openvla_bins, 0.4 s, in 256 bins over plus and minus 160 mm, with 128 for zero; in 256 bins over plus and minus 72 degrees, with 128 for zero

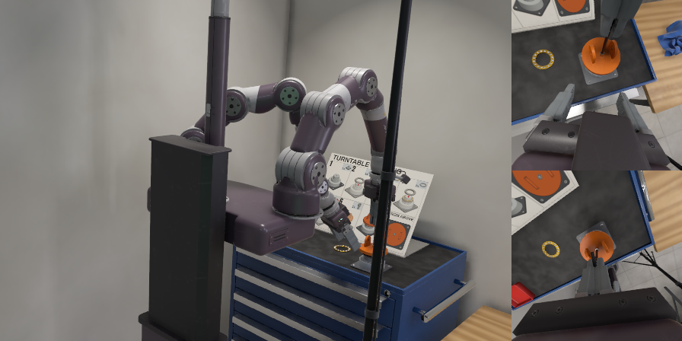R 373 155 1758, -6 97 23, 49 23 -84, 4. L 281 215 1733, 49 77 41, 38 24 -89, 80. Base. Camera 701, 6 -97 -24

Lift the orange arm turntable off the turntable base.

128 124 128 123 198 145 0 128 128 128 128 128 128 217 128 128 128
